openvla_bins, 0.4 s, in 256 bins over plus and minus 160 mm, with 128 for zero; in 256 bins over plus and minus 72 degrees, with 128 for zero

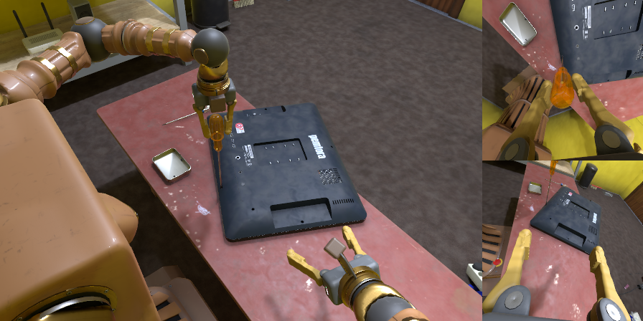R 148 160 700, -28 -30 91, 92 -34 17, 100. L -57 -75 878, 1 68 74, 97 -19 16, 31. Camera 846, -1 -68 -74

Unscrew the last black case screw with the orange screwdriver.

128 128 128 128 128 128 255 128 128 128 129 186 191 56
